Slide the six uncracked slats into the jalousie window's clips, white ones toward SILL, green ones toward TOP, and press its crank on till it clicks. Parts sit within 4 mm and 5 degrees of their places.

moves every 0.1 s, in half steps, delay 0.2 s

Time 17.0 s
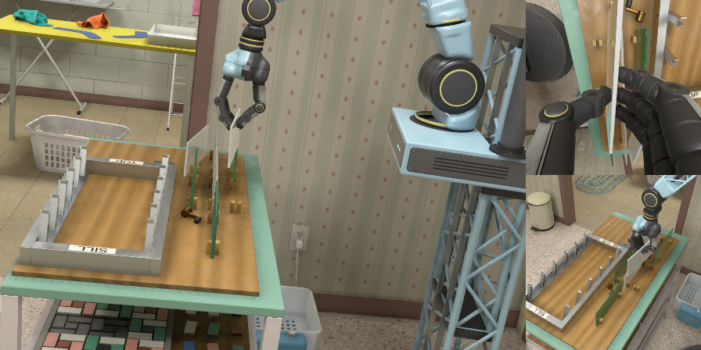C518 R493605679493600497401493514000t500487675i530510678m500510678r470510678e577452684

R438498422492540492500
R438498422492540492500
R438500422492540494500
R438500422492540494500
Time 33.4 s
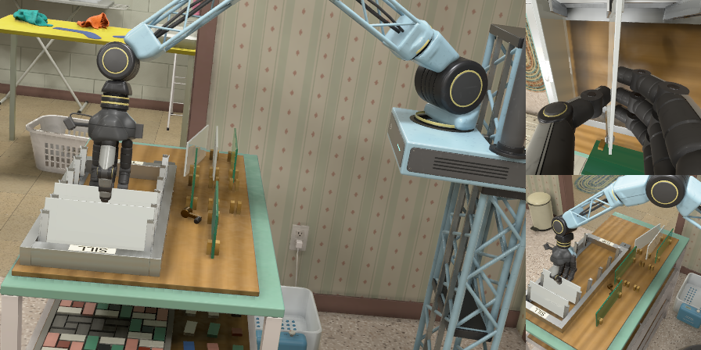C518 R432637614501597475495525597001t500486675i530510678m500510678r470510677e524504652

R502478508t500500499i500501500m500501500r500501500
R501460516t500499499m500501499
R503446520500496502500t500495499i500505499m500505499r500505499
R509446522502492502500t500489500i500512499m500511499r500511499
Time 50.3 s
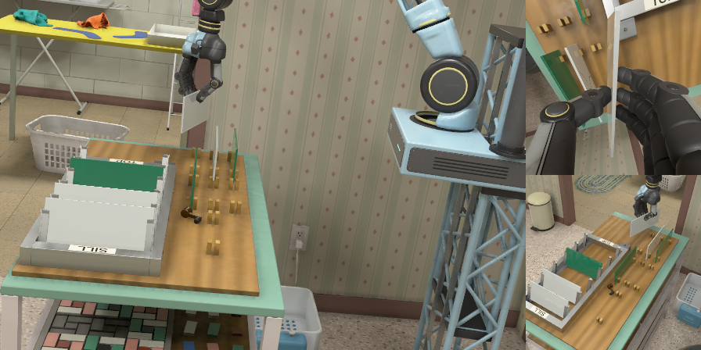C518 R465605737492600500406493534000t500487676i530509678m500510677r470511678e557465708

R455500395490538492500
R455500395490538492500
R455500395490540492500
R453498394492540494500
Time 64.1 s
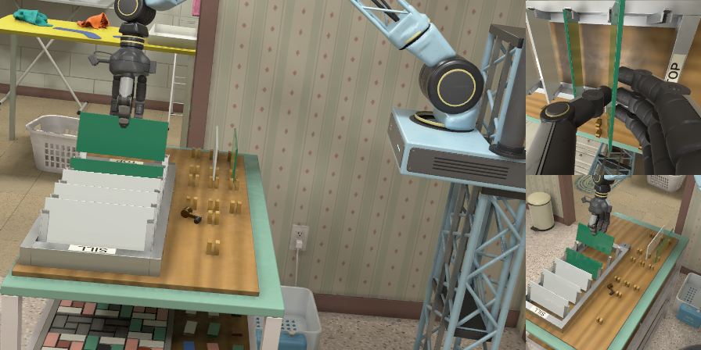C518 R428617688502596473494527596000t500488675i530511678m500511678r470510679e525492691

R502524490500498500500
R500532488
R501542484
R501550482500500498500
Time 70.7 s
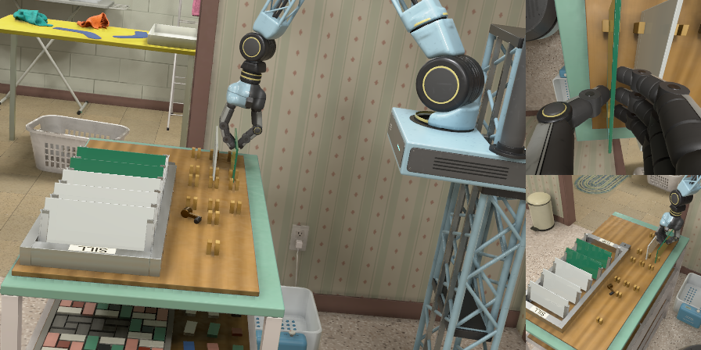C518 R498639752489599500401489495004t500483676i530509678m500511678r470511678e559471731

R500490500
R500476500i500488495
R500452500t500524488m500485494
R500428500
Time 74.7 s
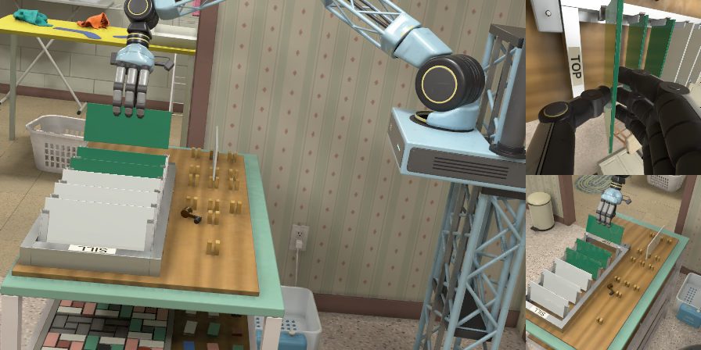C518 R426616710503586449505449414000t500486675i530509678m500509678r470509678e532514751

R500520494m500484492r500488495
R500520492
R502524488
R502530486
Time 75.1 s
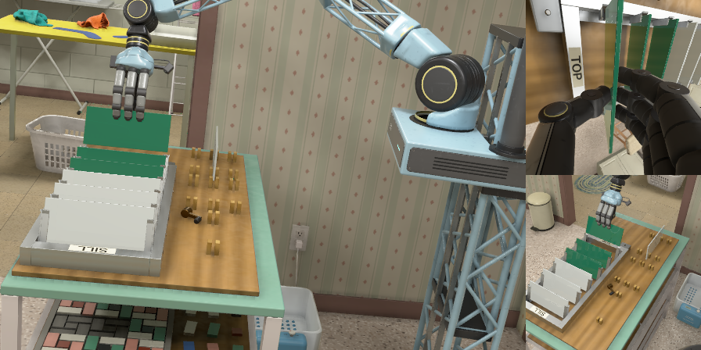C518 R426619709503586449505449414000t500486675i530509677m500509678r470509678e531516751

R503542480502500500500
R501552478
R503554476502500500500
R503550482
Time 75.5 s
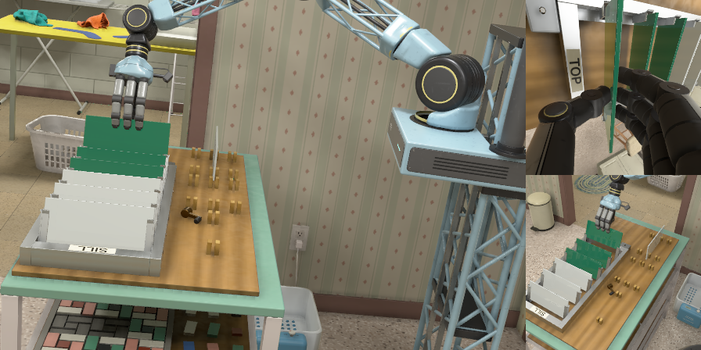C518 R426626707503586450505450414000t500486675i530509677m500509678r470509678e528519750

R503542484
R500534486
R500522490
R500514494
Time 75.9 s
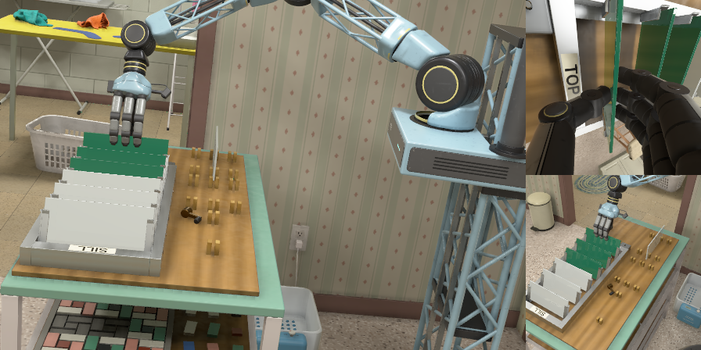C518 R427636703503587450505450413000t500486675i530509677m500509678r470509678e526523749

hold
hold
R500506496t500517492i500491496m500487494r500490496
R500500498t500506498i500497499m500495498r500497499
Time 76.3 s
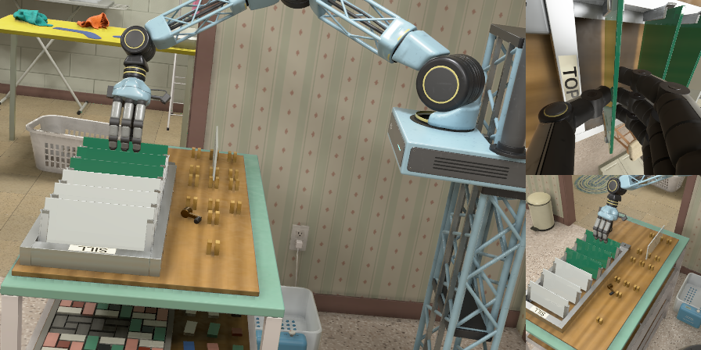C518 R427637703502587450505450413000t500487675i530509677m500509678r470509678e526523749

R500498500t500499500i500501500m500501500r500501500
R500494502
R500484504i500501500m500501500r500501500
R500470508502500500500t500500499
R500452514506500502500t500498500i500503500m500503500r500503500
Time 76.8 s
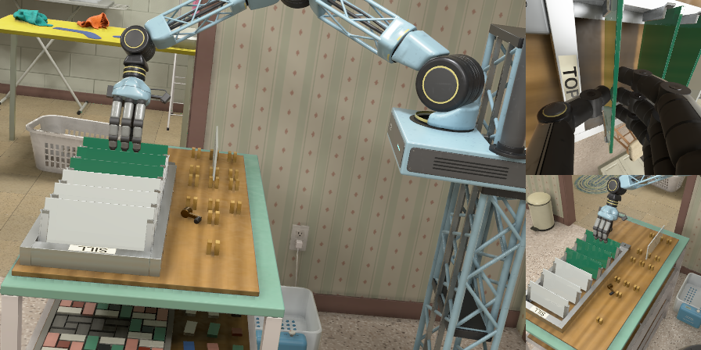C518 R427637703503587450505450413003t500484675i530511678m500511678r470511678e526523749

R504440514512500502500t500494500i500508500m500508500r500508500
R516438501524500501500t500489500i500511500m500512500r500512500
R529444481534500501500t500487500i500513500m500513500r500513500
R541458461540500501500t500487500i500513501m500513500r500513500
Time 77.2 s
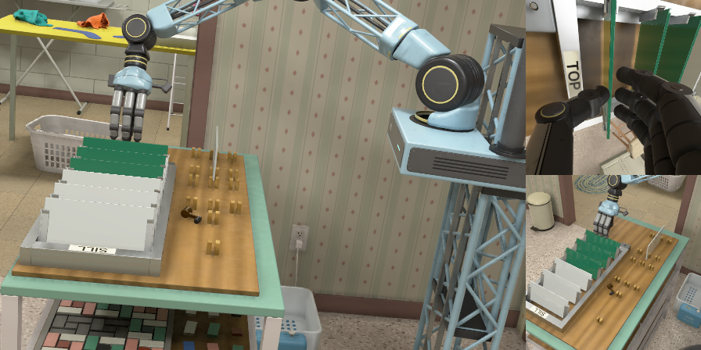C518 R427627705501589455506455411011t500481676i530515678m500515678r470515678e529512746

R546474453542500501500t500488500i500513500m500512500r500512500
R548488451542506501500t500488500i500512500m500512500r500512500
R546494451540514499500t500487500i500512500m500512500r500512500
R544496453536522499500i500509500m500510500r500509500
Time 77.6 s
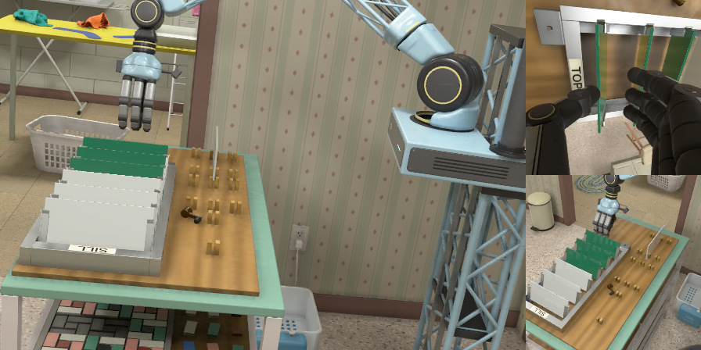C518 R435620699500598481505481402041t500466676i530531678m500530678r470531678e533492727

R539498455530530501500t500495500m500506500
R539500459518544501500i500503500
R539500461508556502500
R539500463502570502500
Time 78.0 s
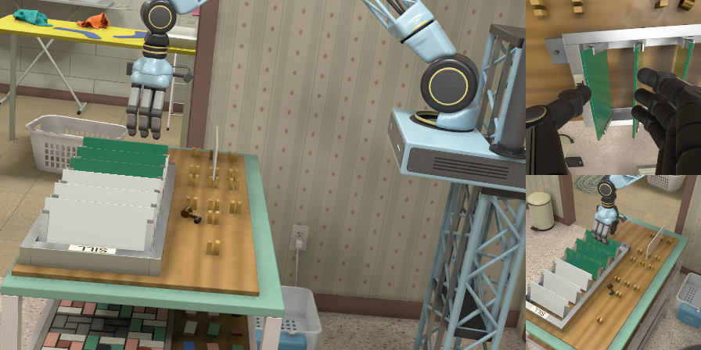C518 R443620690498600503488503401061t500456676i530541678m500541678r470541678e536482706

R537498461500582502500
R537498461498588502500
R537498463498588504500
R539500463498588504500
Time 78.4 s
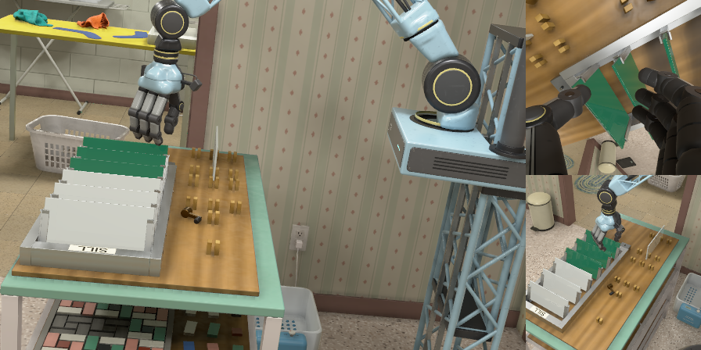C518 R451619682499600505440503420062t500456676i530541678m500541678r470541678e540476695

R537498461500588504500
R537500461500588502500
R537500463500588504500
R539500463498588504500
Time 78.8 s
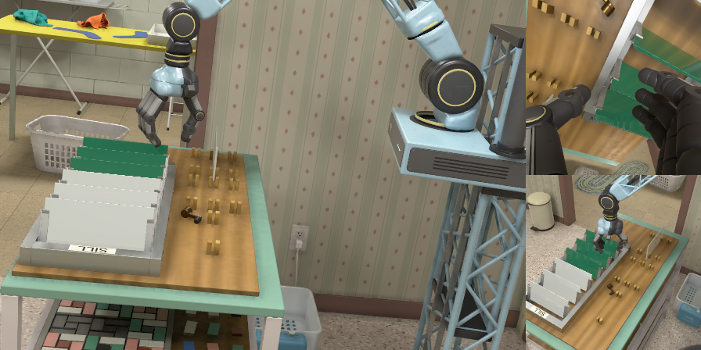C518 R459619674498600505405500470062t500456676i530541678m500541678r470541678e545472683

R537498463498588504500
R537498463500588504500
R537500463500588504500
R539502461500586504500
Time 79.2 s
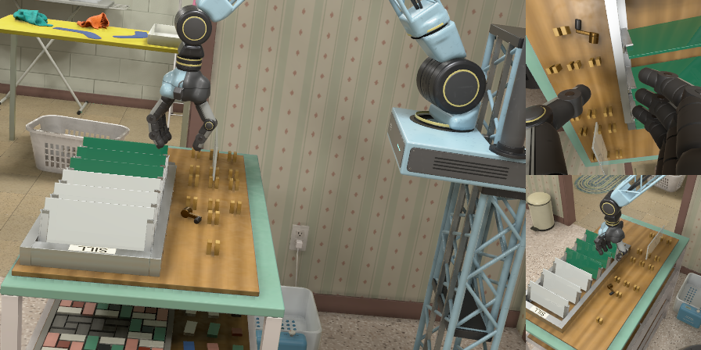C518 R466619667498600504405497531062t500456676i530541678m500541678r470541678e550469672

R537506463498586504500
R533512463498588504500
R533520465500588502500
R527530469500588502500
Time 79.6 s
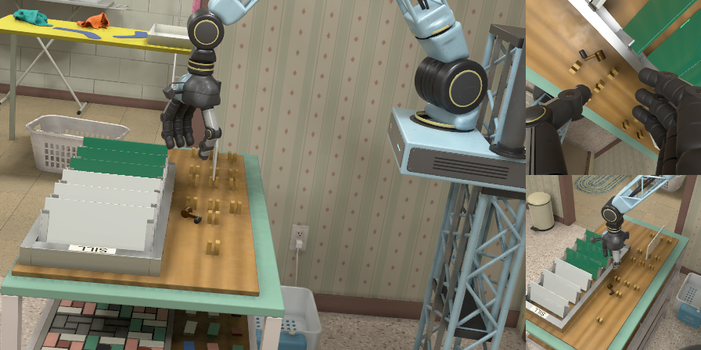C518 R474620659498600504441495580062t500456676i530541678m500541678r470541678e555468661

R523538473500588504500
R515544480500588504500
R509548484500588504500
R502552490500588504500
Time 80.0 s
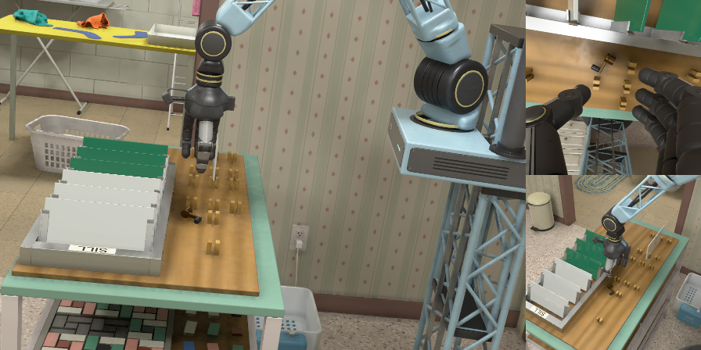C518 R479626653499600505499495600062t500456676i530541678m500541678r470541678e556471649

R498552496500586506500
R496548500500576506500
R494544500500566504500
R494536500498552502500
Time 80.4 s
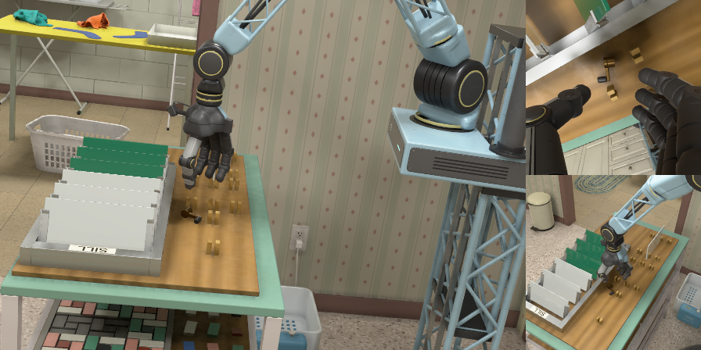C518 R479637652499600505557497582062t500456676i530541678m500541678r470541678e552479638

R496530500498540502500
R498520502500528502500
R498514500500516502500
hold
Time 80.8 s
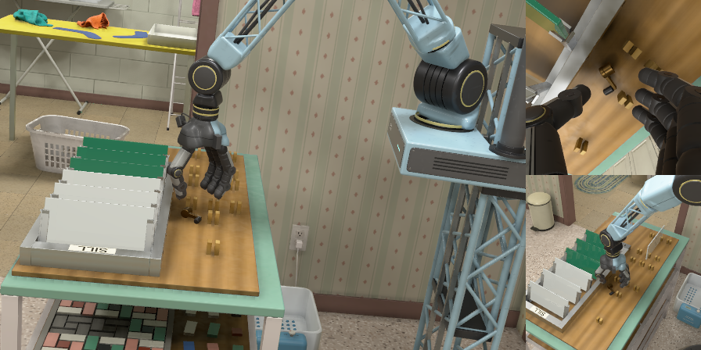C518 R478644651499600505582498557062t500456676i530541678m500541678r470541678e549485633

R500502502500502500500
hold
R502500500
hold
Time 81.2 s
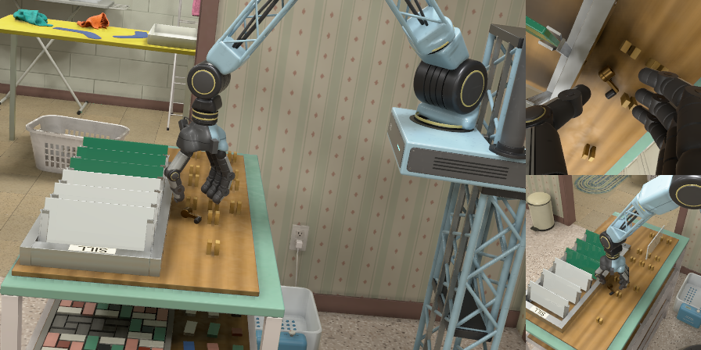C518 R478645651499600505585499553062t500456676i530541678m500541678r470541678e549485632

Rt500516501i500491501r500516501
hold
Rt500516500i500491501r500516500
Rt500514499i500490500r500516499
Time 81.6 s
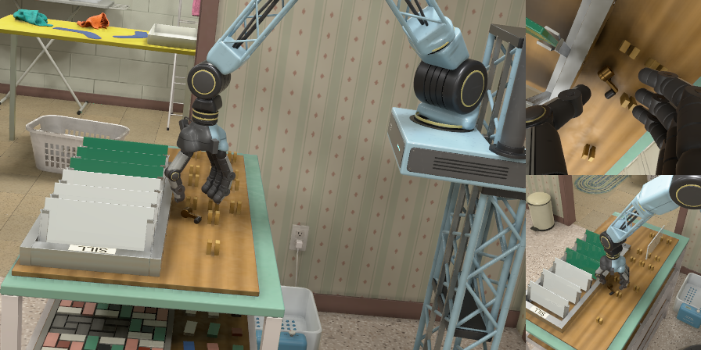C518 R478645651499600505585499553056t500462676i530538678m500541678r470548679e549485632

Ri500489499r500513499
Ri500489499r500510500
Rt500503500r500507500
Rr500506500
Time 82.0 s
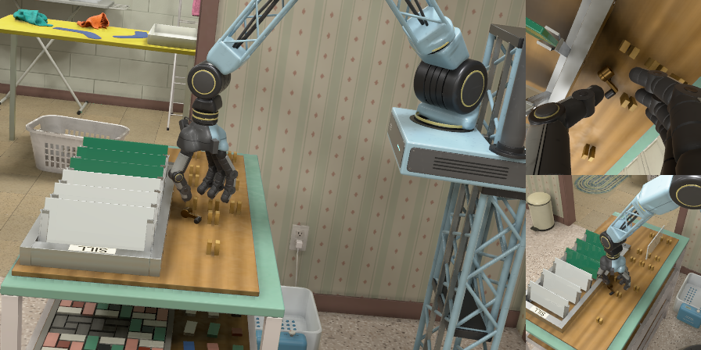C518 R478645651499600505585499553041t500477676i530526679m500541678r470566679e549485632

Ri500499500r500506500
Rr500505500
Rr500505500
Rr500505500
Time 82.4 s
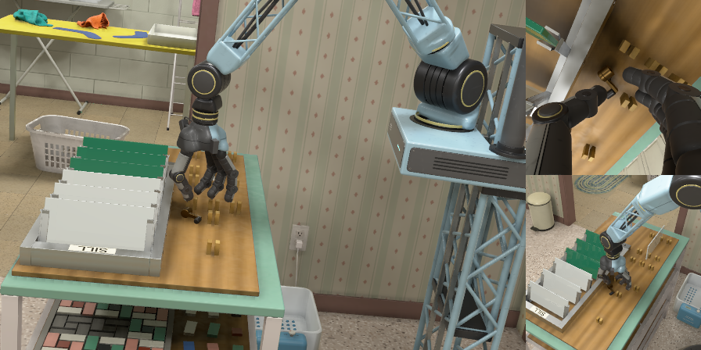C518 R478645651499600505585499553039t500479676i530521678m500541678r470575679e549485632

Rr500505500
R500500500r500505500
R496504498500498500500r500505500
R492508494500494502500r500505499
R490516492500494502500r500504499
R490522494498494500500
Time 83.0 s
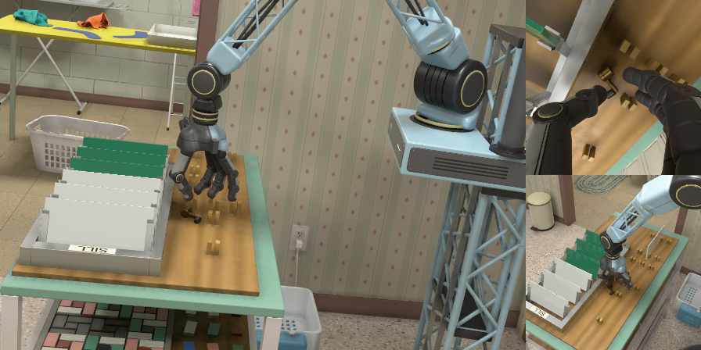C518 R478646651499600505584499554039t500479676i530521678m500541678r470584679e548486632

R492530496
R496534500
R500532498
R500524500
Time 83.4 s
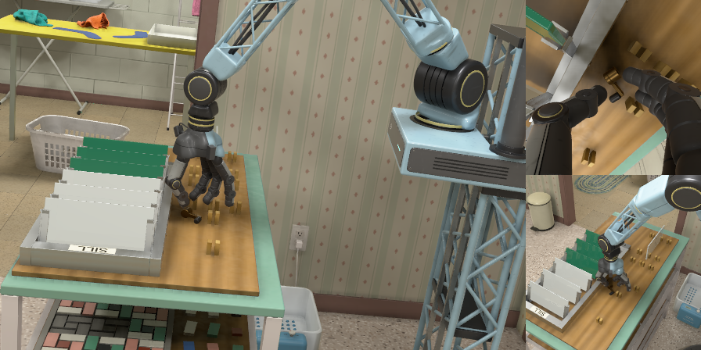C518 R476651650498600504583499557039t500479676i530521678m500541678r470586678e544490632

R500518502
R500514500
R500508498
hold
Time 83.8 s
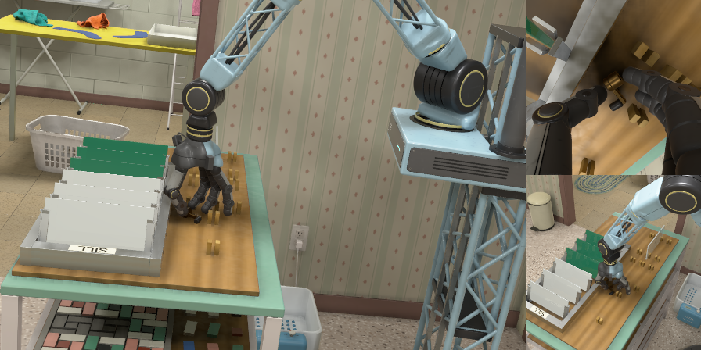C518 R476656650498600504583499556039t500479676i530521678m500541678r470586678e542492632

hold
hold
Rt500506500i500487496
hold
Ri500487496
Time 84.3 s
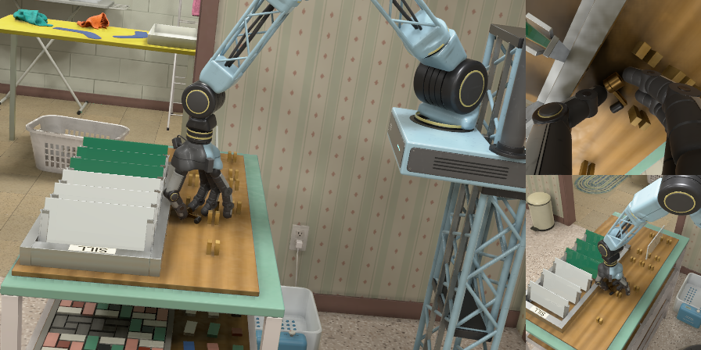C518 R476656650498600504582499557038t500480676i530519677m500541678r470586678e542493632

Rt500504500i500488496
Rt500506499i500487495
Rt500509498i500486493
Rt500512496i500486493
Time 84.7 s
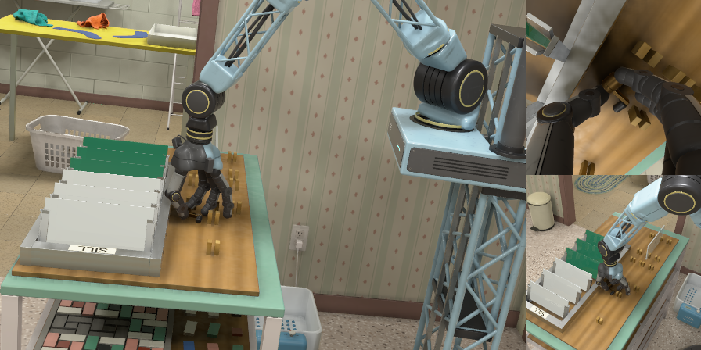C518 R476656650498600504583499557036t500482677i530509675m500541678r470586678e542493632

Rt500514495
Rt500515494
hold
hold
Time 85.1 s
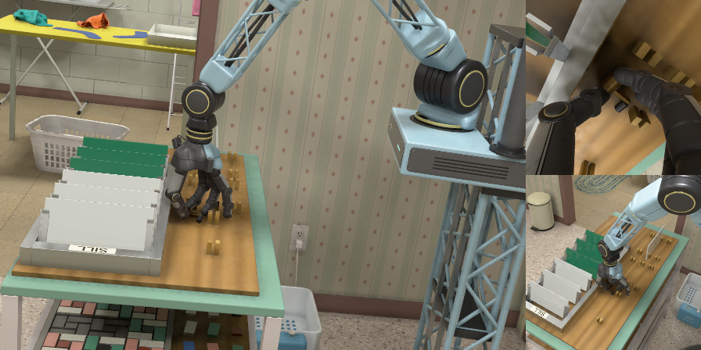C518 R476656650498600504583499557033t500485677i530509675m500541678r470586678e542493632

R502484502
R504466502
R508440502e534458509
R508424506500498500500e544448513
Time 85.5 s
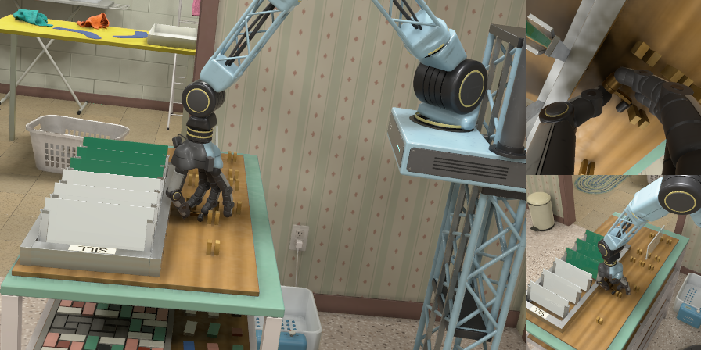C518 R476653650498600504582499557033t500485676i530510675m500541678r470586678e544490632

R505410518500494500500e547442522
R501410534500490500500e543446531
R492420558502482500500e529452547
R485436580502476500500e512462558
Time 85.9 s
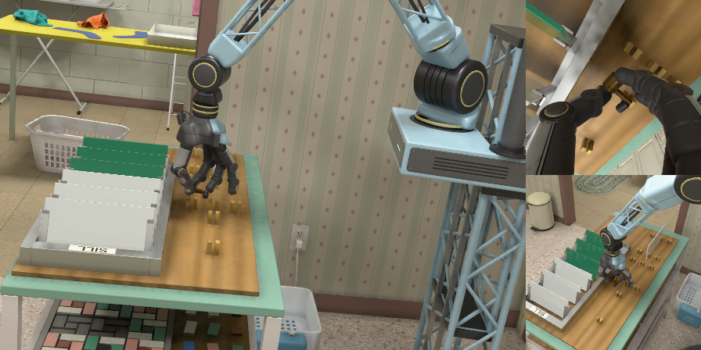C518 R477637653497600504580500560033t500485676i530510675m500541678r470586678e553479637

R477454597500472498500
R473468605500468498500
R470482609500466500500
R468490611500466500500
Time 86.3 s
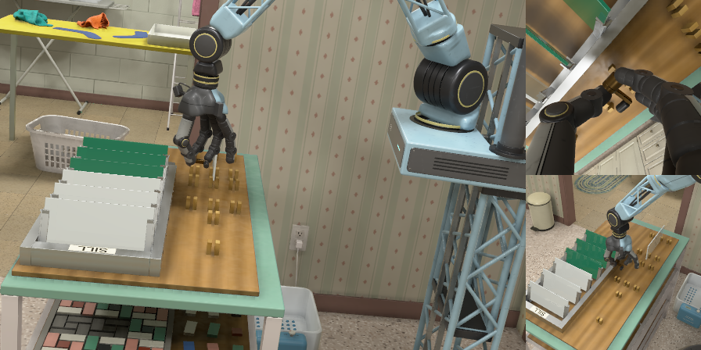C518 R473626671497600504567499574033t500485676i530510675m500541678r470586678e552473650

R466496613500466500500
R464498611500466500500
R460500609500468500500
R457500607500468500500
